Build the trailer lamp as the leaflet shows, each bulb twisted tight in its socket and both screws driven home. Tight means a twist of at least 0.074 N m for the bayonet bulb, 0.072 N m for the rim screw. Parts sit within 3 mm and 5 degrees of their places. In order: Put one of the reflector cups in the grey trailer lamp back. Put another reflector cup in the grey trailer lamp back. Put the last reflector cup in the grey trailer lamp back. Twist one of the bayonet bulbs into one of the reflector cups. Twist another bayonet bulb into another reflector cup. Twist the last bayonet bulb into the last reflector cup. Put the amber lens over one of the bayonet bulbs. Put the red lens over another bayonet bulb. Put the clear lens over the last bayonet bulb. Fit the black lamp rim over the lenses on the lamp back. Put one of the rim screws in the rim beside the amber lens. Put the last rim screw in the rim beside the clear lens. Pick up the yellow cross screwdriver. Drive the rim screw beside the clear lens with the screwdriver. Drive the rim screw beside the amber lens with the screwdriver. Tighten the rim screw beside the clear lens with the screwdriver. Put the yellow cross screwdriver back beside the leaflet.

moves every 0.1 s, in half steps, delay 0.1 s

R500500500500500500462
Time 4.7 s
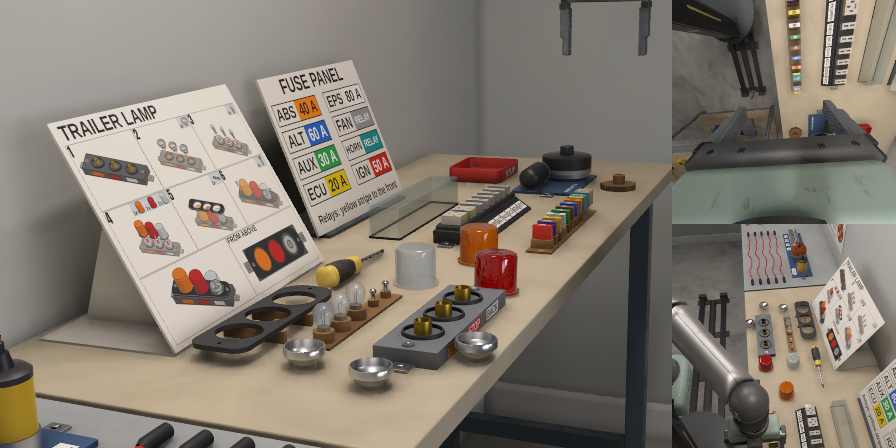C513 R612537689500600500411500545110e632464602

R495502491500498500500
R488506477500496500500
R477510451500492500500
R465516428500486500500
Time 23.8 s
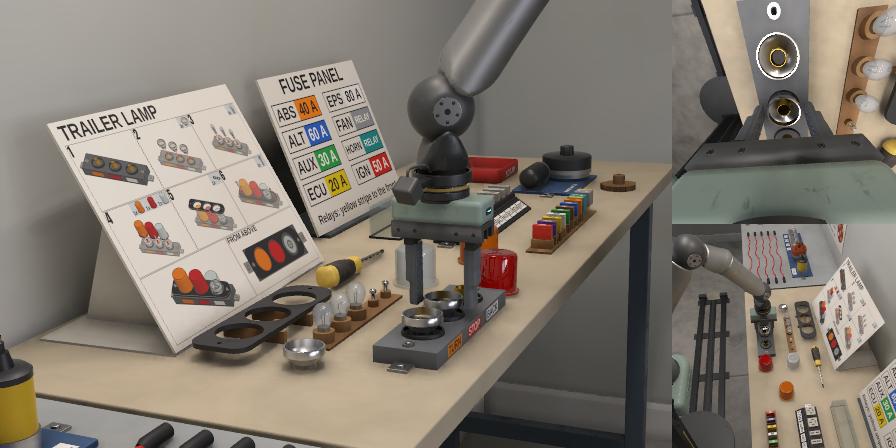C513 R532598558500600500411500545057e592471563

R473468485
R449470468
R430482458
R421494453500500500515
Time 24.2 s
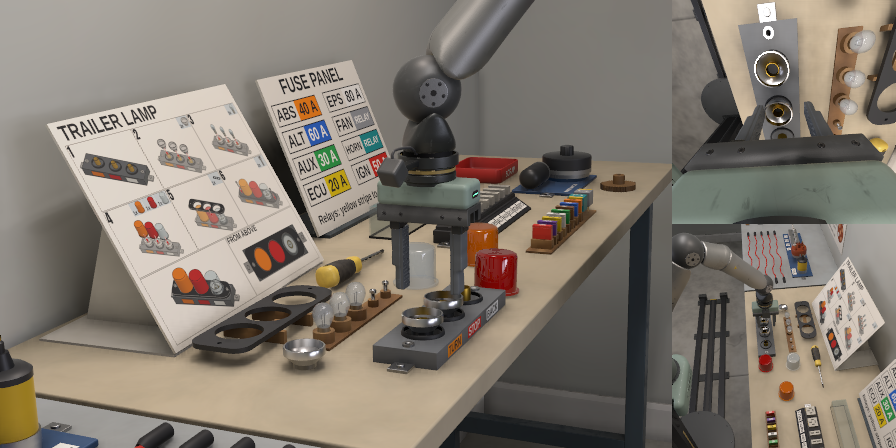C513 R524591554500600500411500545057e590473560

R419500453
R419500453
R419500453
R423500453
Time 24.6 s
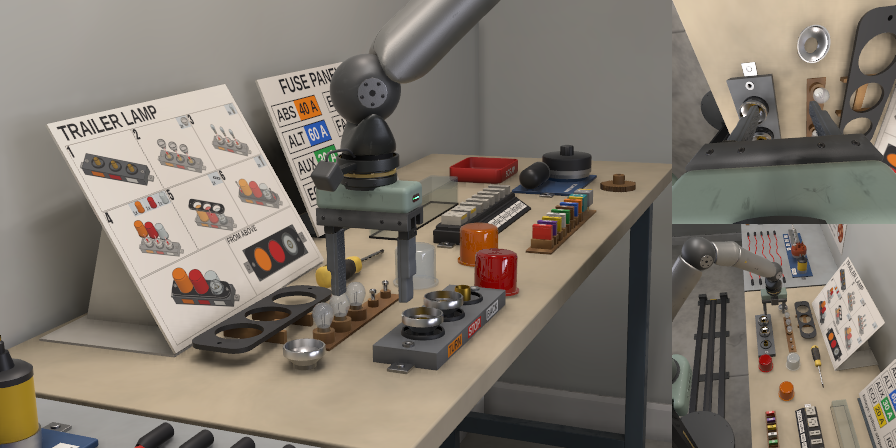C513 R506591543500600500411500545072e579484555

R434502461
R447506468
R464510480
R481510490
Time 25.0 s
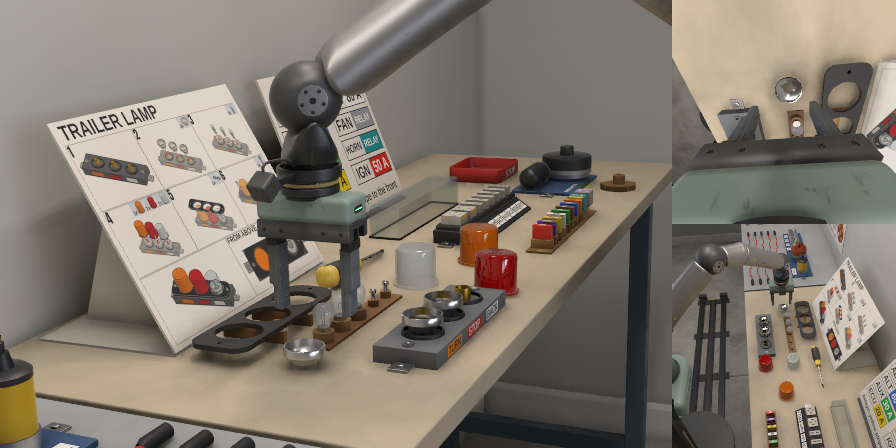C513 R493592535500600500411500545072e572494551

R492506497
hold
hold
hold
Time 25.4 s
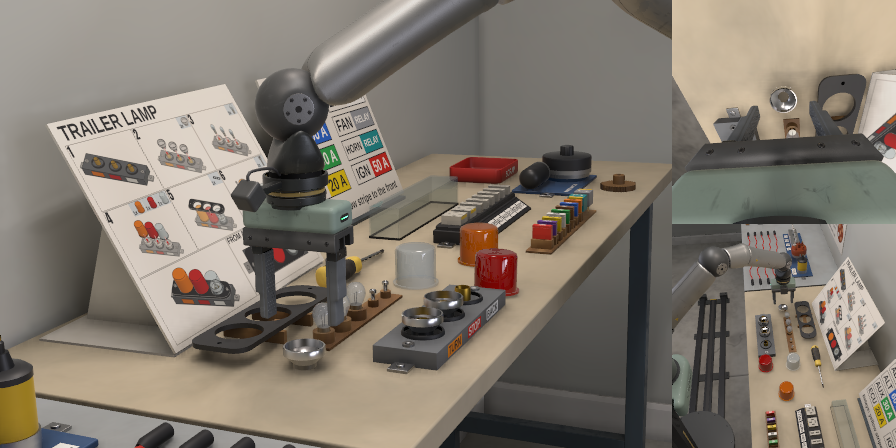C513 R491593534500600500411500545072e571495551

hold
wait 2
R500512500502500500488
R502524500
R502538498
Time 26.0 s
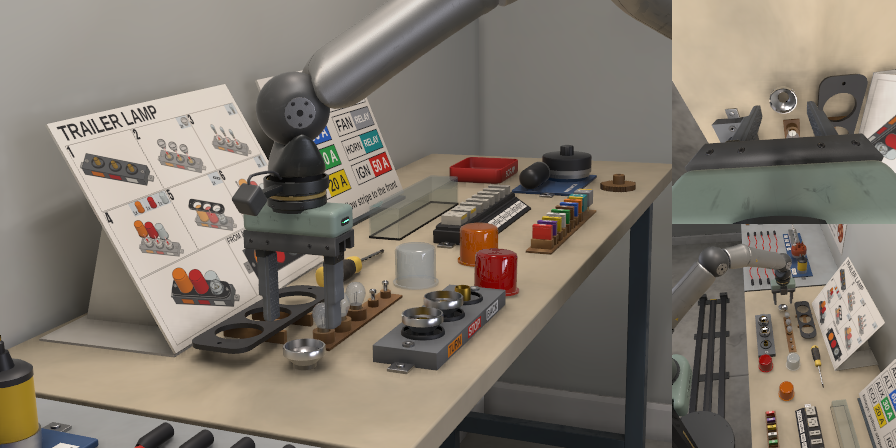C513 R491595534500600501411500545060e570496550

R500542500
R500536500
R500522500
hold
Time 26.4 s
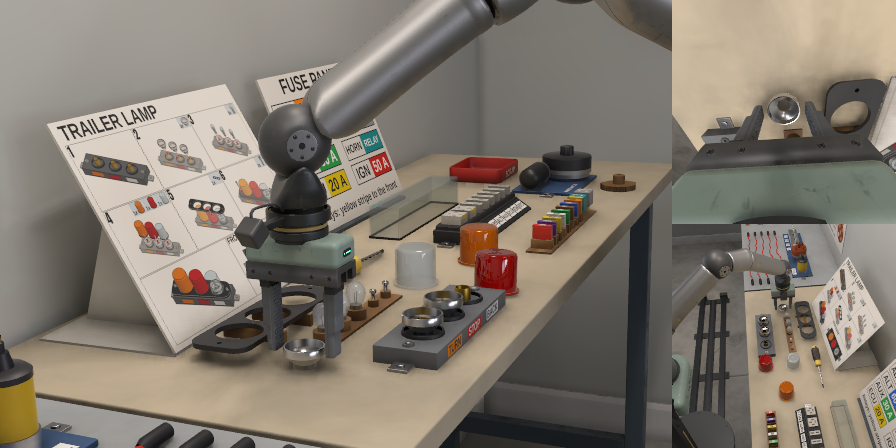C513 R491603534500600501411500545060e568499550

hold
R500500500500498500481
hold
hold
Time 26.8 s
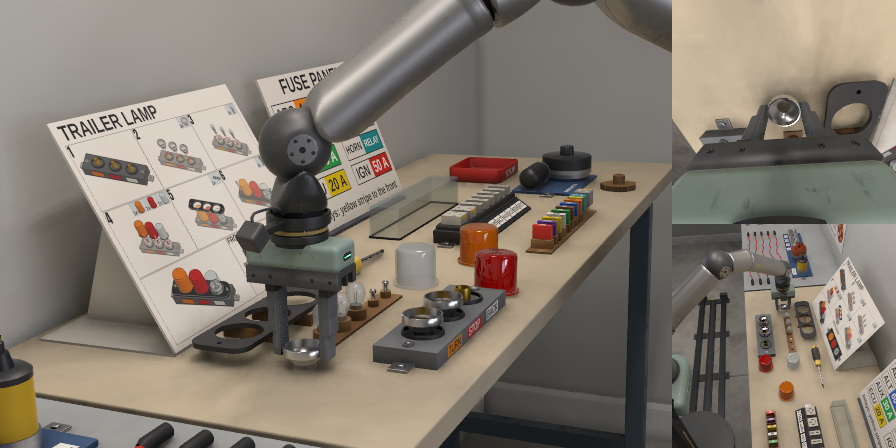C513 R491603534500600501410500544046e568499550

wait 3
R502484500
R506464505
R518442516
R537430530
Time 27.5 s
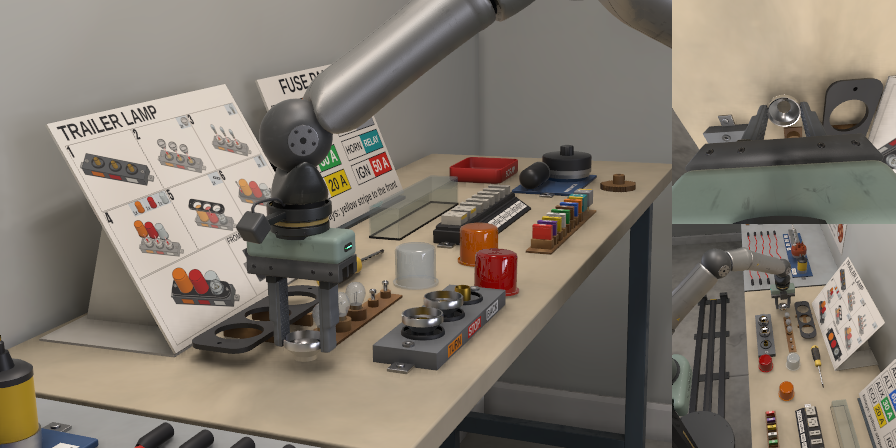C513 R492598535500600501410499544046e571494551

R557438546
R572460558
R580480565
R582494565
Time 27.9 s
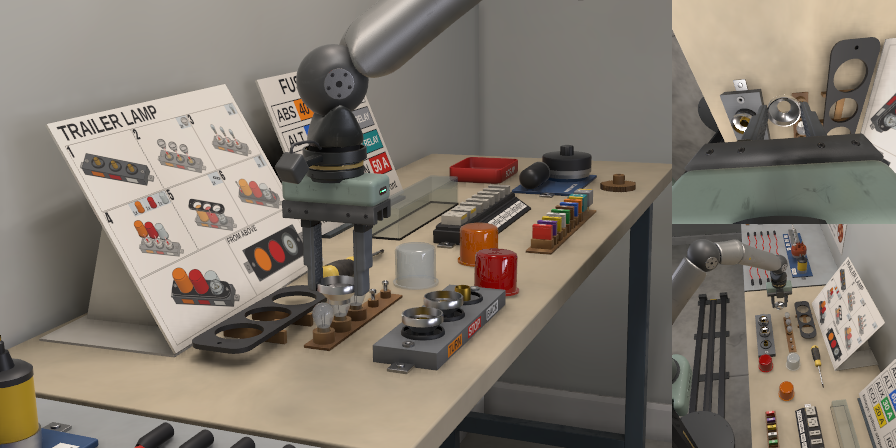C513 R504587544499600501410499544046e581482556

R581504567e548458539
R581508567e546464537
R583510567
R580512563
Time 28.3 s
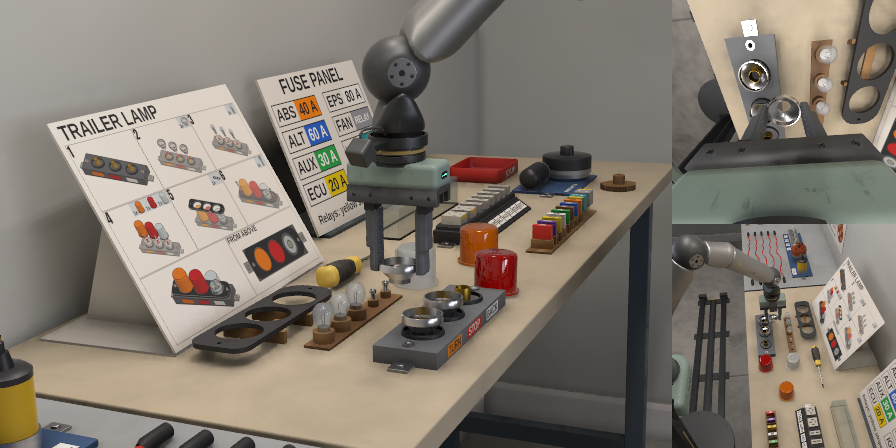C513 R524587561500600501410499544046e595469565

R570514558
R557516546
R537520528
R517518514
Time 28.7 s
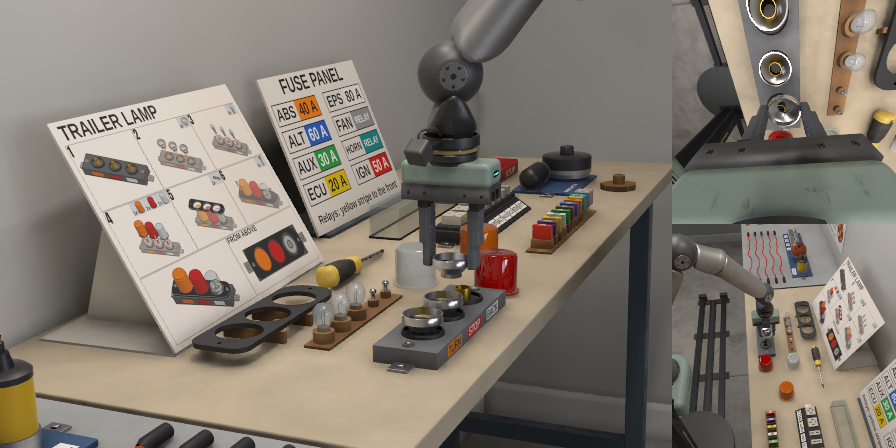C513 R538590572500600501410499544046e601466569

R505510507
R502504502
hold
hold
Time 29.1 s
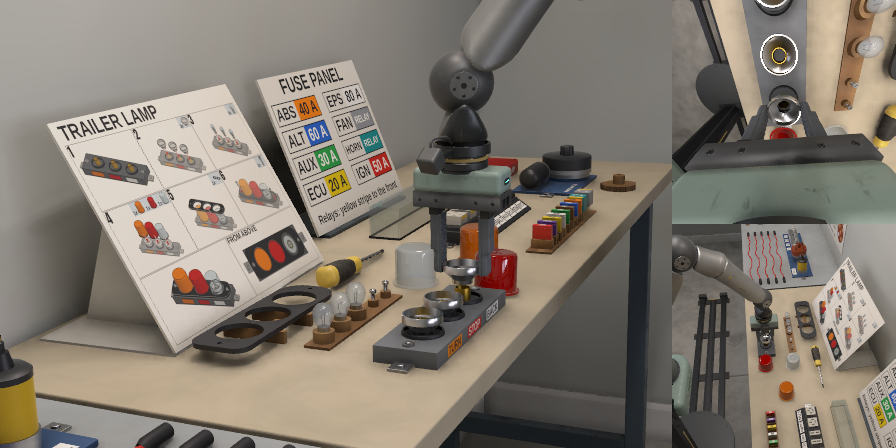C513 R540593574500600501410500544046e600466569

hold
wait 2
R500506498498502500500
R500514498
R500520500
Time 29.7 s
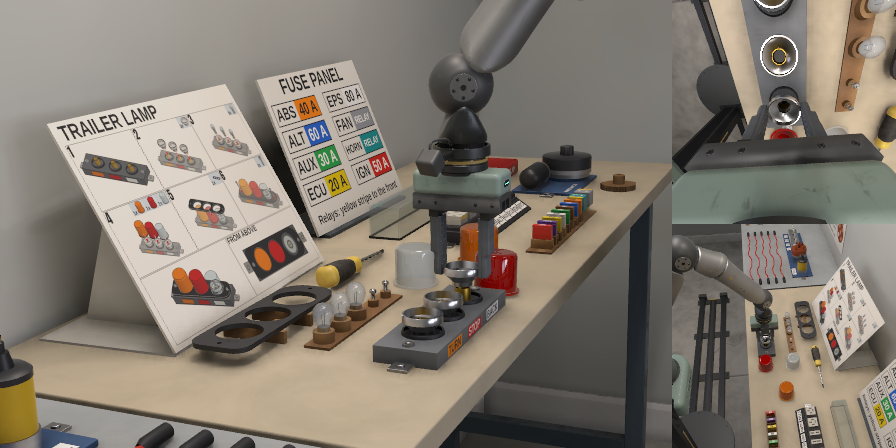C513 R540594574500600500411500545046e599467570

R500520500
R500516500
R500512500
hold
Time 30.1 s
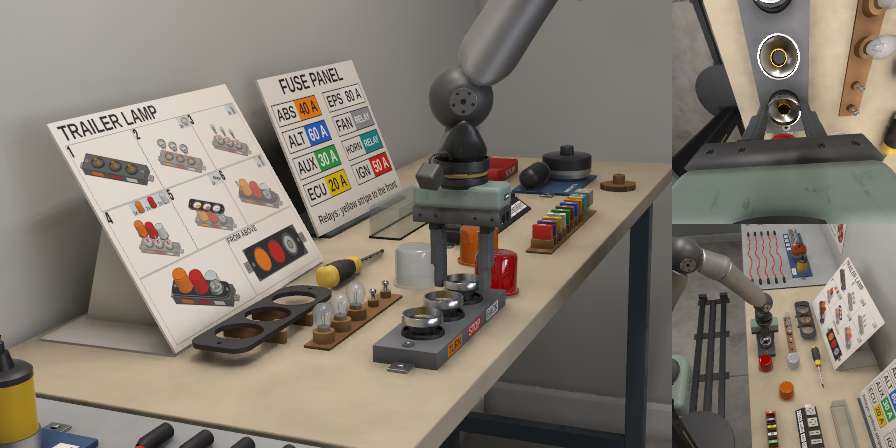C513 R540598574500600500411500545046e597469570

hold
hold
R500500500500500500511
hold
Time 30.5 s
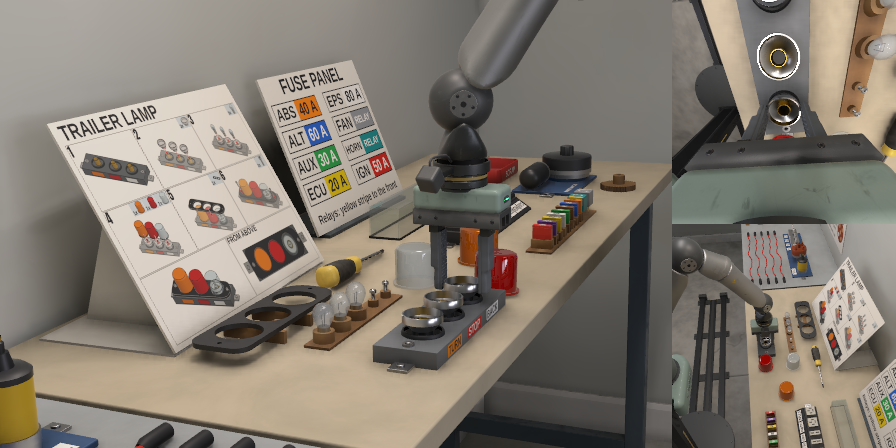C513 R540598574500600500411500545058e597469570

hold
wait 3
R500486500
R496472500500502500500
R473462487500514500500
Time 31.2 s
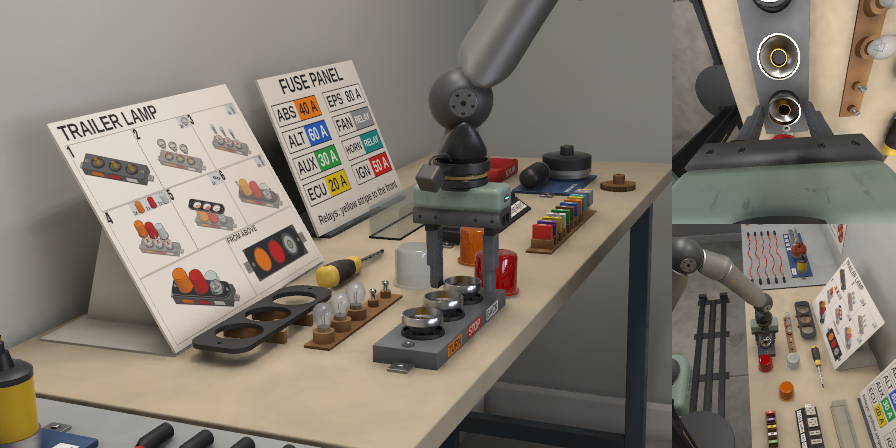C513 R540596574500600500411500545057e599468570

R447462472500528500500
R428474462500536500500
R418488459500538500491
R414496457500538500500
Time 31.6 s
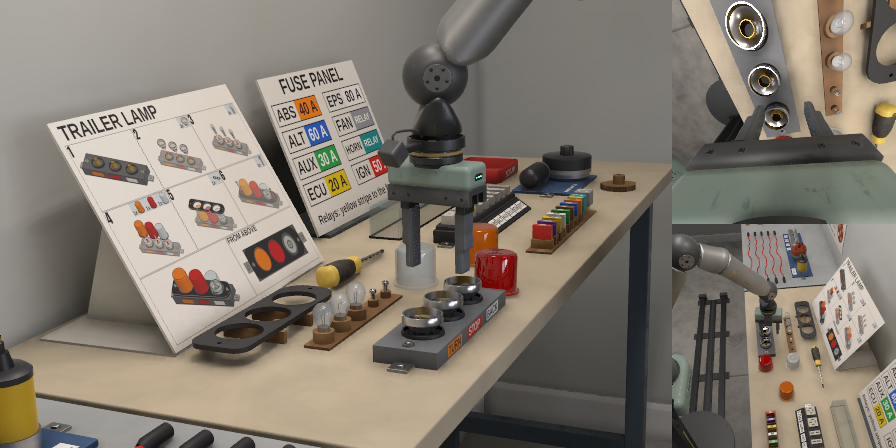C513 R527589567500600500423500564057e593471564

R414496457500536500500
R414496457500536500500
R418496457500536500500
R429498464500532500500
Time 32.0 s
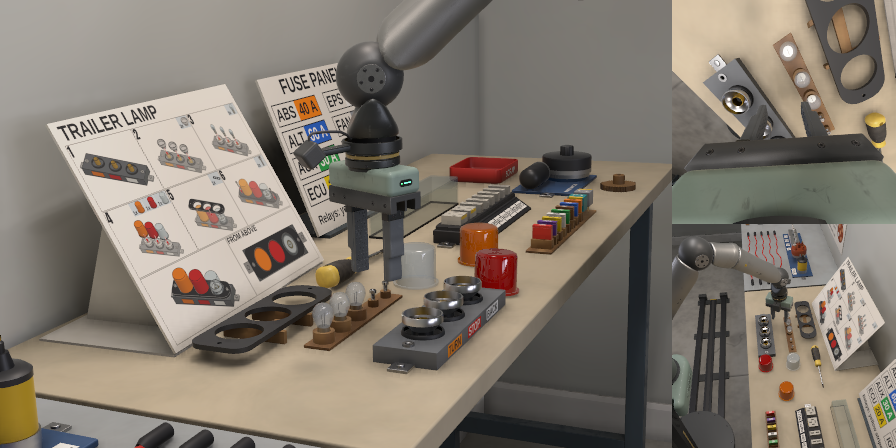C513 R510588558501600500441500581048e584478559

R441500470500526502500
R460504480500518502500
R479508490500510500500
R492506497
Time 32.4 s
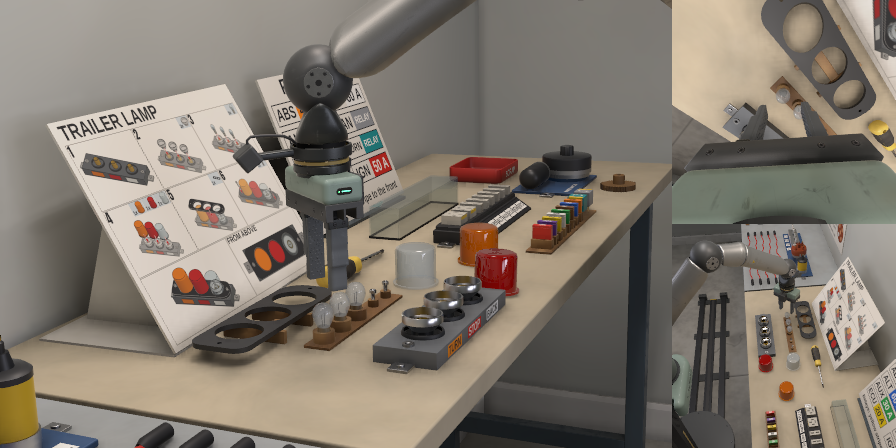C513 R497589551501600500460500592048e576487553

hold
R500500500
hold
hold
hold
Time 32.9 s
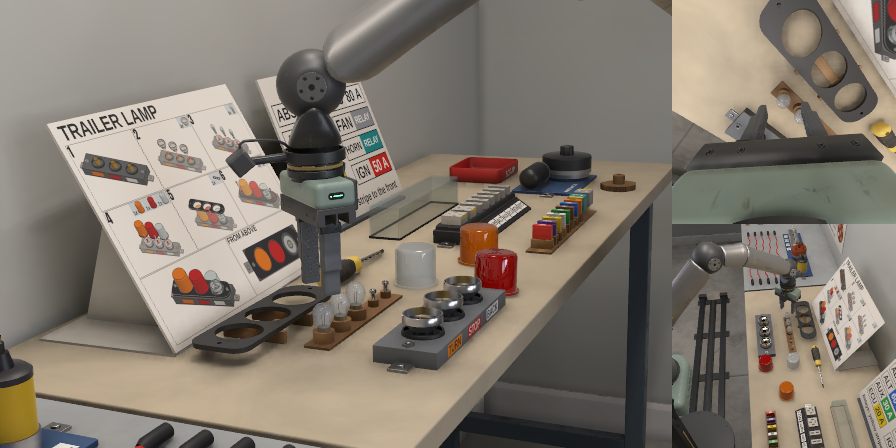C513 R496589551501600500460500592048e576488553

hold
R500510500500500502488
R502522498
R502534498
R500538500
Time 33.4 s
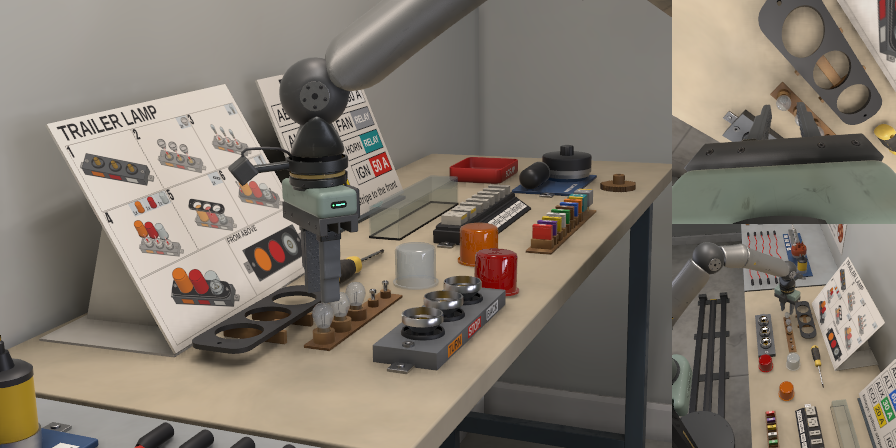C513 R497594551500600500460500592036e575489553

R500532500
R500520500
R500508500
hold
